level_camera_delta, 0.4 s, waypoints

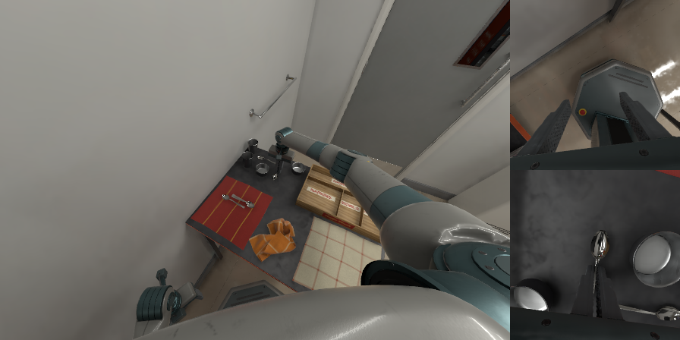R 137 774 634, -1 100 0, -89 0 45, 5. L -247 814 15, 3 100 0, 79 -2 62, 83. Base. Head -12 50. Camera 1589, 0 77 64, 100 0 0

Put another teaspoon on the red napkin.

R500486500500500500495 L500500500 B500500500
